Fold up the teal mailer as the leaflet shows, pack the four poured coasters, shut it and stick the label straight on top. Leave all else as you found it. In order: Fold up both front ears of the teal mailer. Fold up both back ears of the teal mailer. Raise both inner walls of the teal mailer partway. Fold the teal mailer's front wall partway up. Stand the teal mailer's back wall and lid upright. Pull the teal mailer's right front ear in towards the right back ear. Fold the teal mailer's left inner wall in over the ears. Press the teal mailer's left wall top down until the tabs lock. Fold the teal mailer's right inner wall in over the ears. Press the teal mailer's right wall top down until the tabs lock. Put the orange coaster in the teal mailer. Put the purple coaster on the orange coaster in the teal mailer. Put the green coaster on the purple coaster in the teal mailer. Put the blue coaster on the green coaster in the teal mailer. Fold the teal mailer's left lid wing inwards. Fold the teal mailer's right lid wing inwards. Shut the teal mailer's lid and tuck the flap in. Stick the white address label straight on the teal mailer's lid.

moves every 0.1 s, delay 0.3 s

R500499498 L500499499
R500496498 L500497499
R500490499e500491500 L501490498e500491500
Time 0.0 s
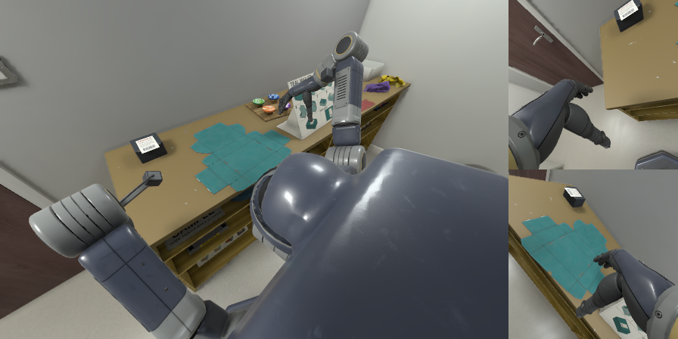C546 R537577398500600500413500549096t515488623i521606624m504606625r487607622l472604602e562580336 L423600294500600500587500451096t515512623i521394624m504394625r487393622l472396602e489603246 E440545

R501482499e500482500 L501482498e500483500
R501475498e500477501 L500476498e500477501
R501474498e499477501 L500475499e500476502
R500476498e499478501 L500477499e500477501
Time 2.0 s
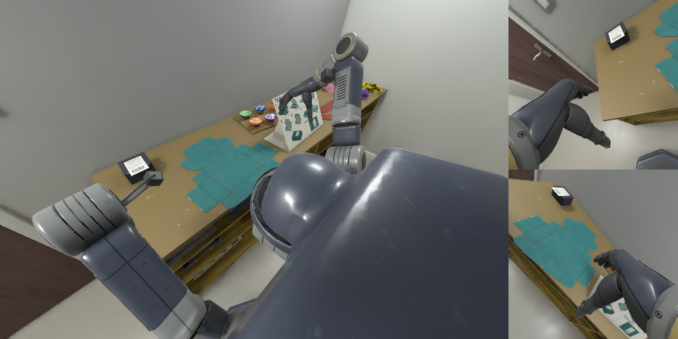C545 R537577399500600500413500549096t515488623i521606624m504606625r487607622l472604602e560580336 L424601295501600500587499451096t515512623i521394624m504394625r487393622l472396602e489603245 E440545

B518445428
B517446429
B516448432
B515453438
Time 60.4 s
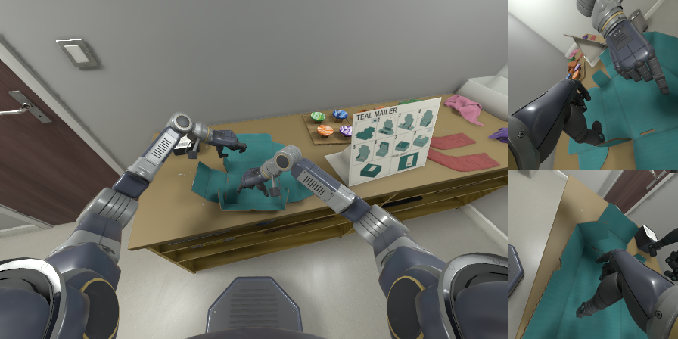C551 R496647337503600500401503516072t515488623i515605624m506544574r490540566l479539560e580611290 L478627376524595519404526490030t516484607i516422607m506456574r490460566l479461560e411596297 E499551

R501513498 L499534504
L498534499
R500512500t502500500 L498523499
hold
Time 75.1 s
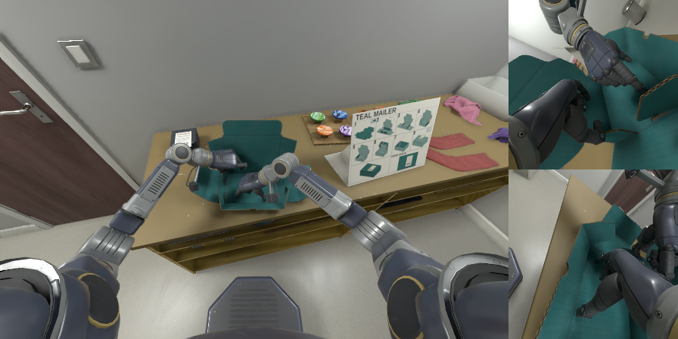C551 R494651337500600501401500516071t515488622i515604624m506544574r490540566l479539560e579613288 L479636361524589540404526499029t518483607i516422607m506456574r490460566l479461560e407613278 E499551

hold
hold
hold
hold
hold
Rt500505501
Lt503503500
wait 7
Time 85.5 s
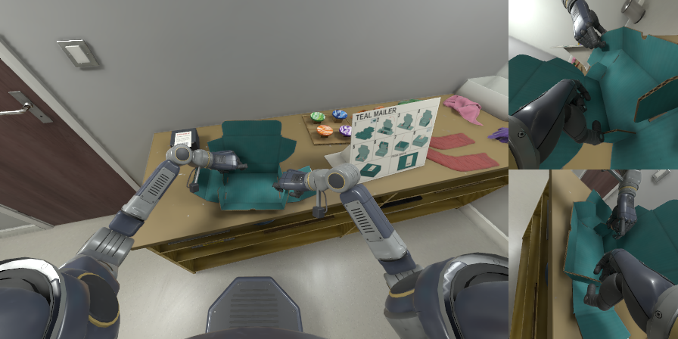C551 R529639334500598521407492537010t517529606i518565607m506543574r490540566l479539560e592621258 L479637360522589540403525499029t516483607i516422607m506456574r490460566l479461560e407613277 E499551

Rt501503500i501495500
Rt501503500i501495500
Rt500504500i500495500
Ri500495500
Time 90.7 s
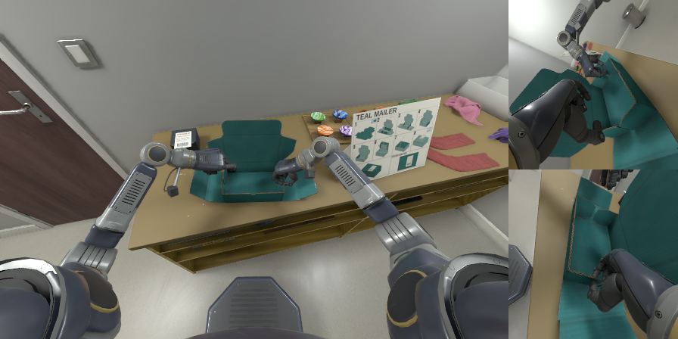C551 R528645348500599485407506536000t516537606i519551607m507545563r490542556l478542551e592608284 L470624349524589539404527499029t517484607i516422607m506456574r490460566l479461560e401613269 E499551

hold
L500499499
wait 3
Lt500500501i500499502m500500501
Lt501504508i500493510m500499511r500501505l500501501
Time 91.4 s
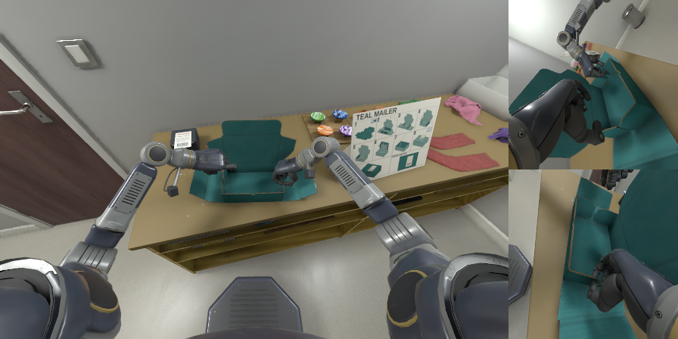C551 R528645348500599485407506536000t516536606i519551607m507545563r490543556l478542551e592608284 L470624349524589539404526499029t516484607i516422607m506456574r490460566l479461560e401613269 E499551

Lt502513515i502483517m499488533r499497526l501503513
Lt498523515i503478514m498459547r496472551l499492537
Lt498523508i504483507m498446539r496442550l495459546
Lt499515502i504493501m499454518r498441530l491438530
Lt500506500i502496500m500472503r501457506l494447508
Lt500503499i501497499m500487499r501481498l498472495
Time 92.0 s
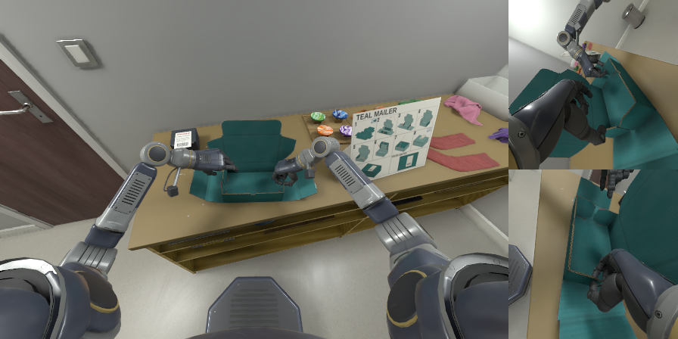C551 R528645348500599485407506536000t516536606i519551607m507545563r490543556l478542551e592608284 L470624349524589539404526499068t517501623i518401624m505435616r488450606l480461586e401613269 E499551

Lt499501500m500493500l500490496
Lt499501500r500497499
hold
Ll500499500
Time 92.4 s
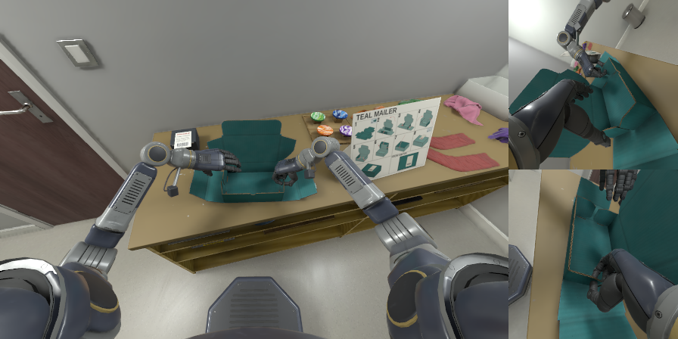C551 R528645348500599485407506536000t516536606i519551607m507545563r490543556l478542551e592608284 L470624349524589539404526499096t516511623i521395624m504397625r488396623l472402605e401613269 E499551

L495500500498499499500t500492501i500513501m500508500r500508500l500503502
L485499499494498497500t500484502i500517502m500512500r500512500l500506503
L477498499492498496500t500485501i500515501m500512500r500512500l500508504
Rt507519488 L474499499491498495500t500488500i500512500m500512500r500511500l501509504
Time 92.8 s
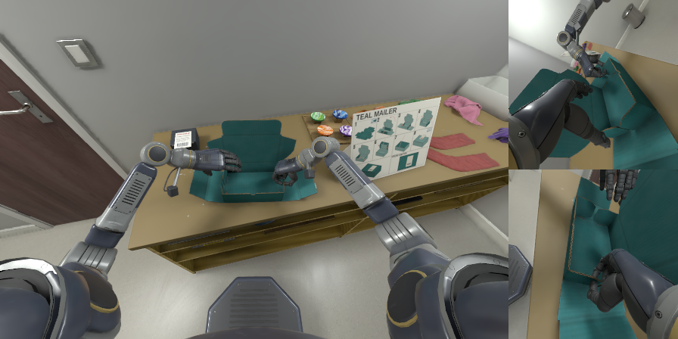C551 R528645348500599485407506536000t516536606i519551607m507545563r490543556l478542551e592608284 L470624349524589539404526499096t515512623i521394624m504394625r488393622l472398603e401613269 E499551

L474499499491498495500t500490500i500511500m500512500r500512500l501507503
L475499499491498495500t500488500i500511500m500512500r500512500l501510502e493494498
L475500499491498495500t500489500i500505500m500512500r500512500l500512501e492494499
L475501499492498495500t500497500i500504500m500505500r500505500l500510500e494495499
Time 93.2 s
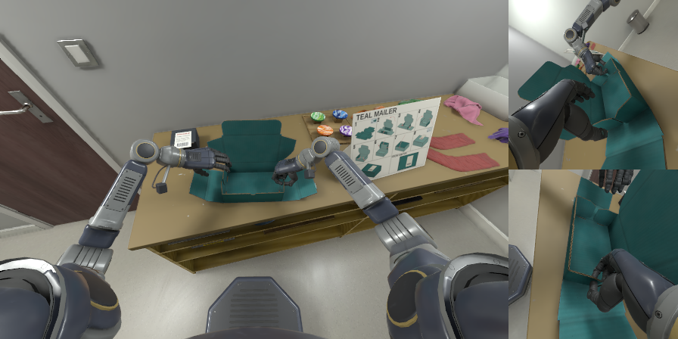C551 R528645348500599485407506536000t516536606i519551607m507545563r490543556l478542550e592608284 L461624348529591529406533492068t515495625i521414625m504409625r488409622l472407608e399612267 E499551

L474501499492498495500t500498500m500505500r500505500l499503499
L473502499493498494500i500502500m500501500r500502500l500501500
L472504499494498494500t501490498i500506499m500503499
L472507499496498493500t500498500i500502500m500501500l500501500
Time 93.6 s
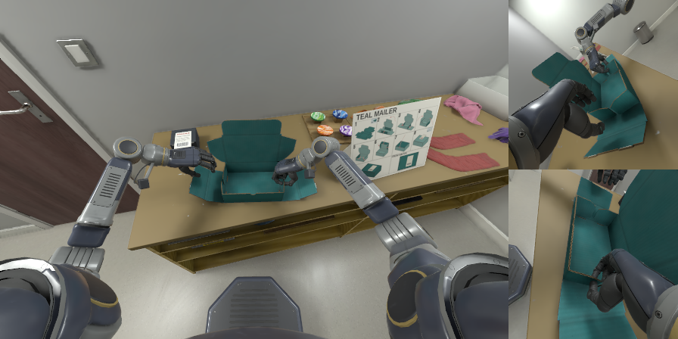C551 R528645348500599485407506536000t516536606i519551607m507545563r490543556l478542550e592608284 L451624348535592519409538486048t515484625i521422625m504421625r488421622l473420610e396610266 E499551

L473509499498498493500i500499500
L473512498500498493500
L476514498501498493500e500501496
L482516498502499493500e500501498
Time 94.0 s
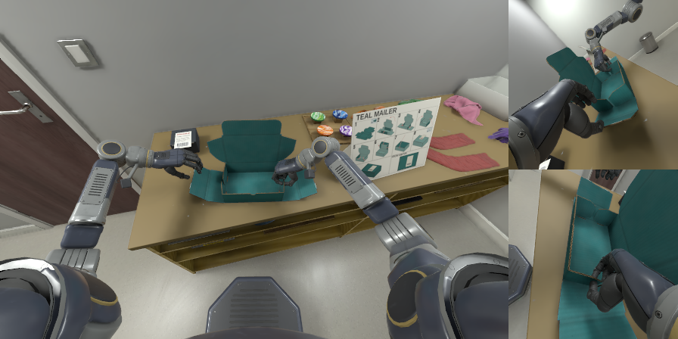C551 R528646348500599485407506536000t516536606i519551607m507545563r490543556l478542550e592608284 L438626347545589513414546479040t515480624i521427625m504424625r488423622l473421609e396610264 E499551

L488518499502499494500
L492519499501499495500
L496519500501500496500
L502519500
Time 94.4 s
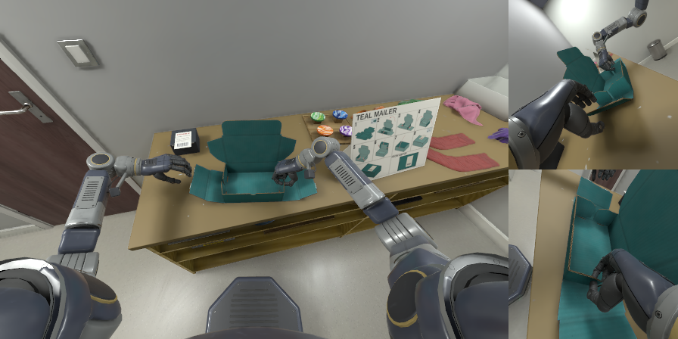C551 R528646348500599485407506536000t516536606i519551607m507545563r490543556l478542550e592608284 L429631347553584515419555478044t515482625i521424625m504423625r488423622l472421609e396611263 E499551

L507519499500500499500
L509519499500500499500
L507514500501500499500
Rt508520488
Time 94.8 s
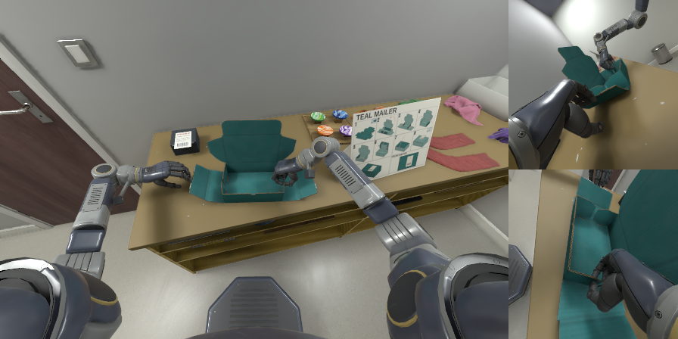C551 R528646348500599485407506536000t516536606i519551607m507545563r490543556l478542550e592608284 L428640347558580517423560478044t515482625i521424625m504423625r488423622l472421609e399613264 E499551

L502502499500500500500
hold
L501500500
hold
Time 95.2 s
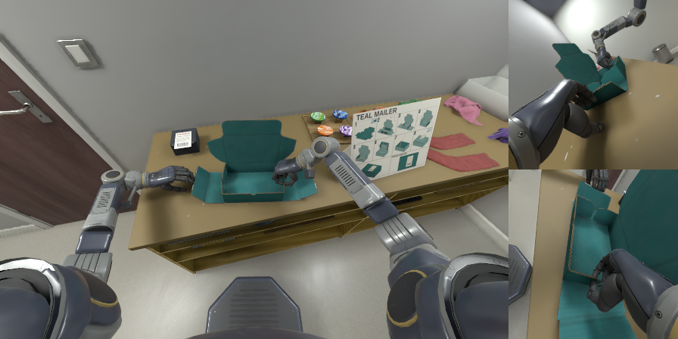C551 R528646348500599485407506536000t516536606i519551607m507545563r490543556l478542550e592608284 L430646347559579517424562479044t515482625i521424625m504424625r488423622l472421609e401615264 E499551

L499499500
L495497499
L494497499
hold
hold
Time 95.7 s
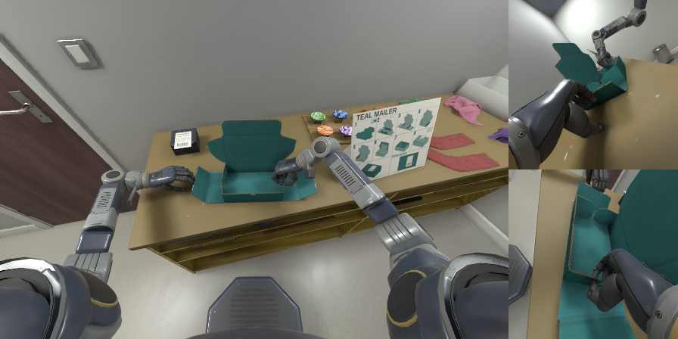C551 R528646348500599485407506536000t516536606i519551607m507545563r490543556l478542550e592608284 L430646347559579517424562479044t515482625i521424625m504424625r488423622l472421609e401615264 E499551

hold
hold
hold
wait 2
L498500499
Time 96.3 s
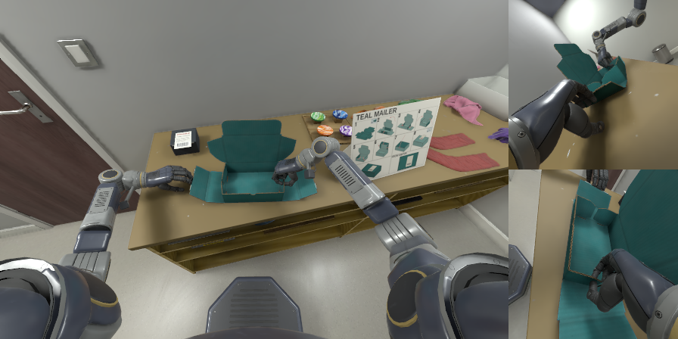C551 R528646348500599485407506536000t516536606i519551607m507545563r490543556l478542550e592608284 L428645347559579517424562479044t515482625i521424625m504424625r488423622l472421609e400614264 E499551

L495500499
hold
L499500500
hold
hold
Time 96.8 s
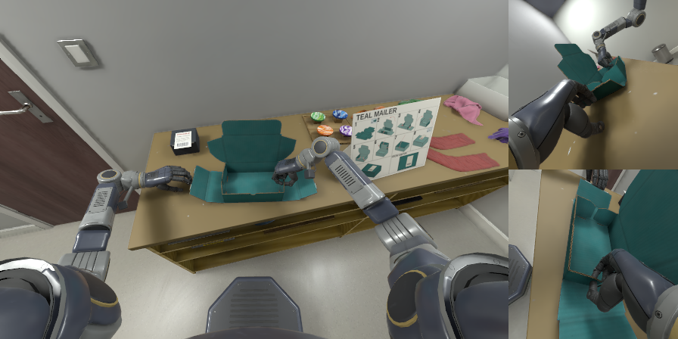C551 R528646348500599485407506536000t516536606i519551607m507545563r490543556l478542550e592608284 L427645346559579517424562479044t515482625i521424625m504424625r488423622l472421609e400614265 E499551

L509496500
L518492500e502504496
L523486500e501504494
L524480500
L527478500
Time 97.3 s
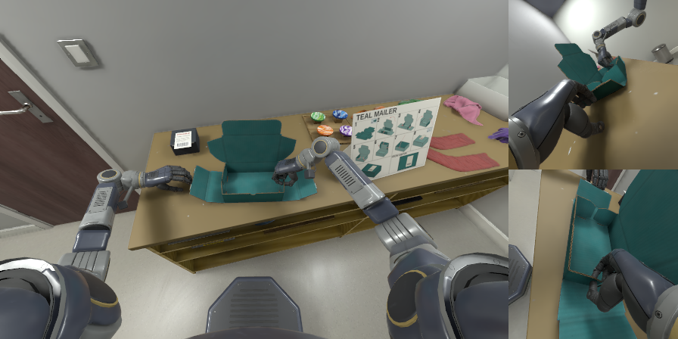C551 R528646348500599485407506536000t516536606i519551607m507545563r490543556l478542550e592608284 L429644347559579517424562479044t515482625i521424625m504424625r488423622l472421609e400614264 E499551

L531481500
Rt508520488 L534484501
L536487501
L537491501500501500500e506503503
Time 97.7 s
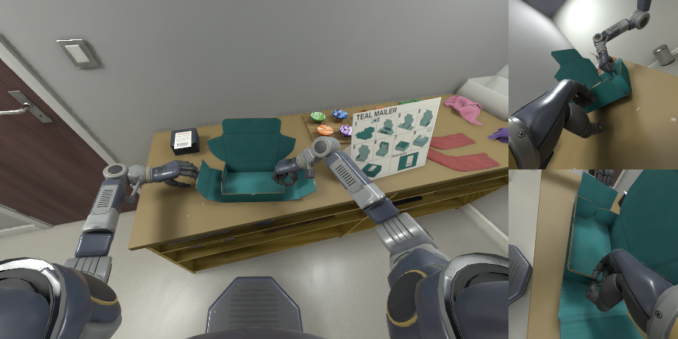C551 R528645348500599485407506536000t517536606i519550606m507545563r490543556l478542550e592608284 L438637347559579517424561479044t515482625i521424625m504424625r488423622l472421609e401616262 E499551

L537496500500502500500e505501505
L534502500499504502500i501499500e505501508
L530507500499505504500i501499500e505499512
L527510500499506506500e502496514
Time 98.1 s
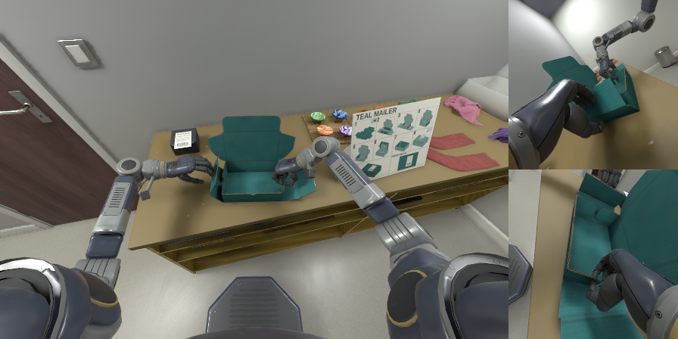C551 R528645348500599486407505536000t518536606i520550606m507545563r490543555l478542550e592608284 L455631348559579516424561479043t515482625i520424625m504424625r488423622l472421609e405618263 E499551

L524511500499507509500
L517511499498506513500
L511509500498505517500
L507509499498505518500
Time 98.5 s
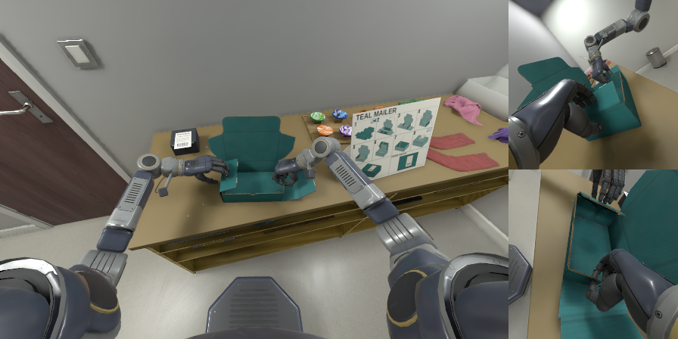C551 R528645348500599486407505536000t518536606i519550606m507545563r490543555l478542550e592608284 L468634348554583510418555485044t515482625i521423625m504423625r488423622l472421609e406617269 E499551

L506509499498505518500
L505510499498505518500m500501500
L505511499499505518500
L504511499499505518500t500498499e500481522
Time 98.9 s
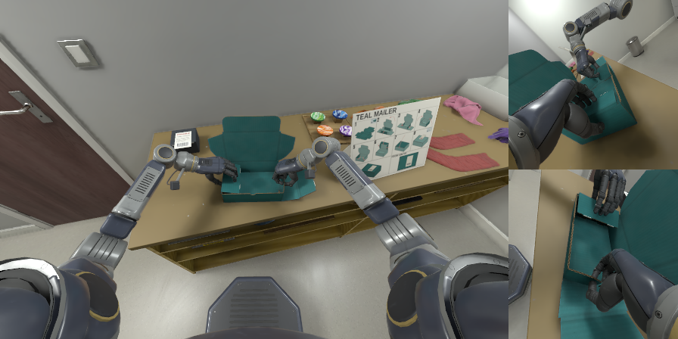C551 R528645348500599486407505536000t518536606i519550606m507545563r490543555l478542550e592608284 L472638348536593504407536490046t515484625i521423625m504423625r488423622l472421609e404612275 E499551

L504510499499504517500e501482521
L502507499500502511500t501497499
Lr500503500l500503500
Lt501493500i500503500m500501500r500506500l500505500
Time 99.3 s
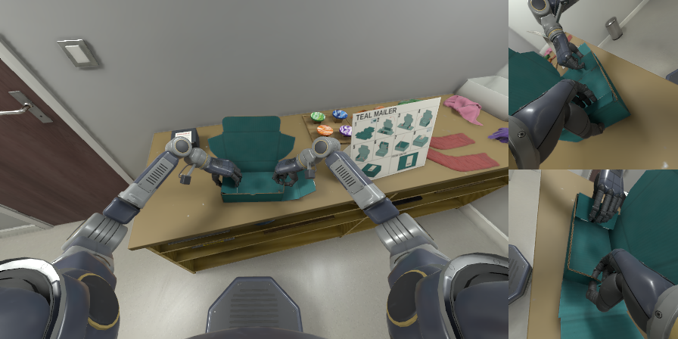C551 R528645348500599486407505536000t518536606i519550606m507545563r490543555l478542550e592608284 L473643347510600500401510497046t515484625i521423625m504423625r488423622l472421609e403605284 E499551

Lt501490499i499505499m500503499l500505500
Lt501489499
Lt500491499r500502500l500502500
Lt500494499i500501500m500501500
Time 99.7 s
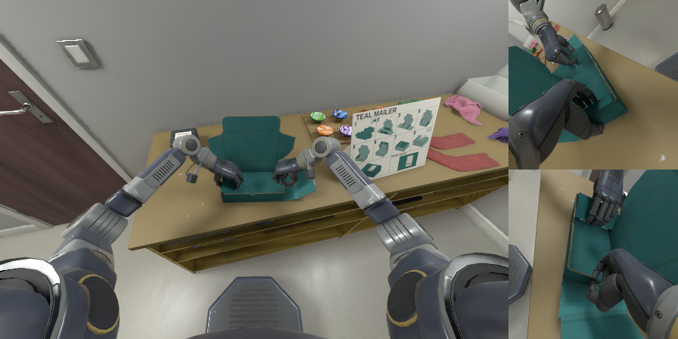C551 R528645348500599486407505536000t518536606i520550606m507545563r490543555l478542550e592608284 L473644347500600500400500498045t515484624i521423625m504423625r488425622l472424609e404602287 E499551

Lt500496500i501500501
Lt500494499i501501500
L502501500t501482497i500507499m500503500
Lt503468491i499514497m500507498
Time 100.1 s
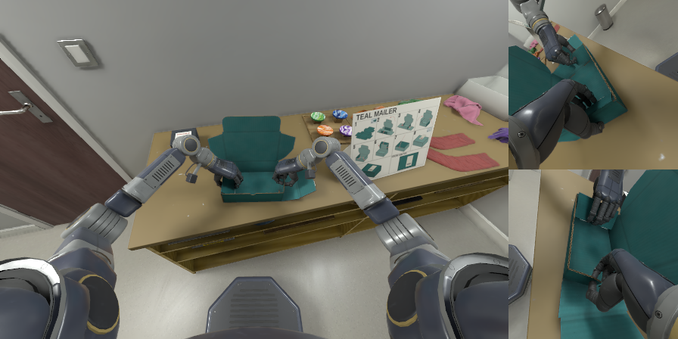C551 R528645348500599486407505536000t518536606i519550606m507545563r490543555l478542550e592608284 L473644347500600500400500498041t515482624i521426625m504426625r488429622l472427609e404602287 E499551

Lt504462488i499517496m500509498
L502501499t503463487i500513497
Lt503465487i500513497m500507499r500505500l500505500
Li500514496m500506499r500506500l500506500
L505499499
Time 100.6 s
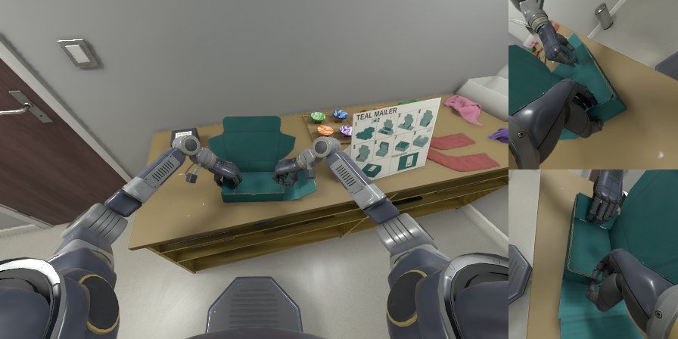C551 R528645348500599486407506536000t518535606i519550606m507545563r490543555l478542550e592608284 L472645347499600500400499498025t516474623i521435623m504433623r488429622l472427609e404602287 E499551

Lt503467487
L505500499500501499500
hold
L505500499t502468486i499511496
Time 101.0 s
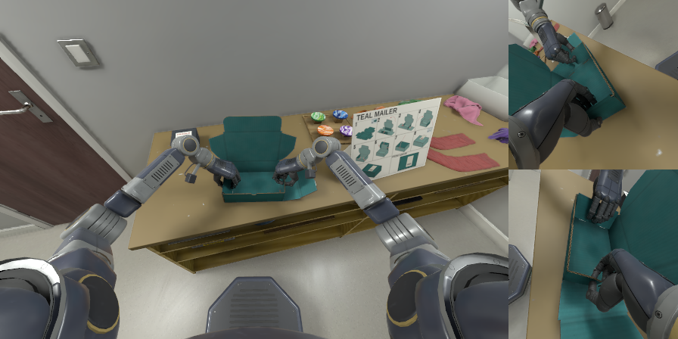C551 R528645348500599486407506536000t518535606i519550606m507545563r490543555l478542550e592608284 L472645347499600500400499498020t516472623i521437624m504436623r488435622l472432609e404602287 E499551

L505501499
L504501498
Lt502469487m501504498
L505501499i500512496m501505498
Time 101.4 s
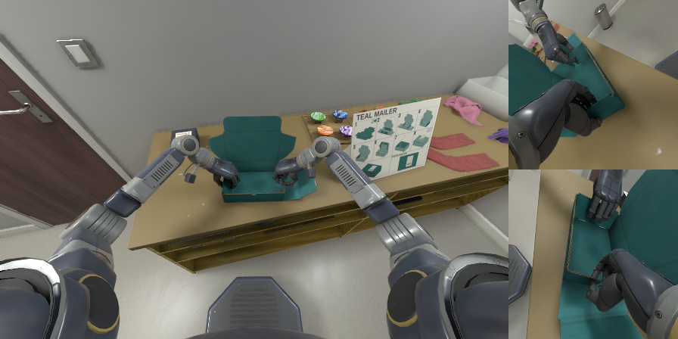C551 R528645348500599486407506536000t518535606i519550606m507545563r490543555l478542550e592608284 L471645347499600500400499498020t516471623i521437624m504436623r488435622l472433609e404602287 E499551

L505501499
L504501499
hold
L504502499
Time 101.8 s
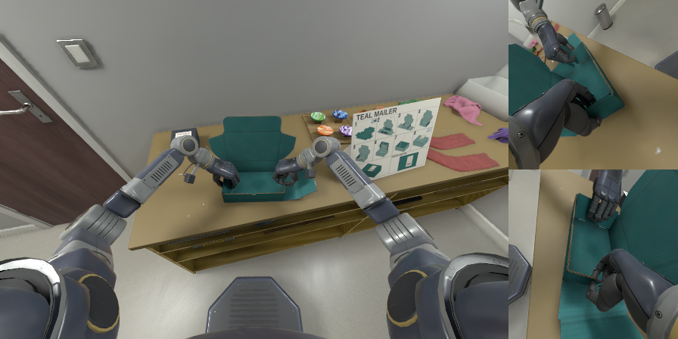C551 R528645348500599486407506536000t518535606i519550606m507545563r490543555l478542550e592608284 L471645347499600500400499498019t515470623i521437624m504437623r488435622l472433609e404602286 E499551

L503502499
hold
L503502499499501500500t502471488
hold
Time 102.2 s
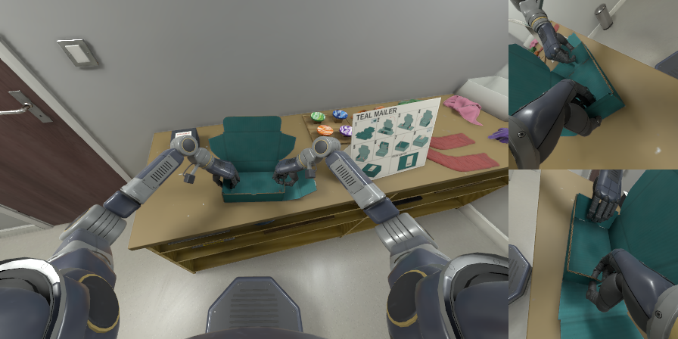C551 R528645348500599486407506536000t518535606i519550606m507545563r490543555l478542550e592608284 L471645347499600500400499498018t515470623i521437624m505437623r488435622l472433609e404602286 E499551

L502502498500501499500
L502503498500501499500
Lt501472489m500506498
L502503499
